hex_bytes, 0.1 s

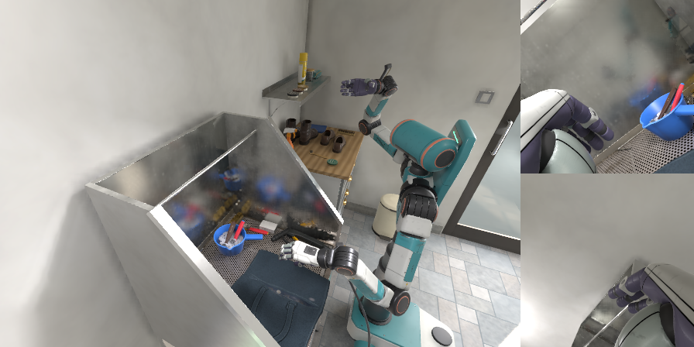R 405 253 1091, -49 -14 -86, -87 7 49, 93, tips 15 -10 122, 21 103 119, 4 105 123, -13 105 119, -28 101 98. L 105 776 627, -47 85 25, 76 53 -37, 50, tips 15 -15 122, 21 -81 123, 4 -79 123, -12 -81 119, -28 -82 106. Camera 1802, -1 54 84, 100 1 0

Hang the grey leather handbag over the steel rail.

80080080080080080000080080080080080080080080080080080080080080080077C9077C085B80782677880080080080080080080080080080080080081181D804
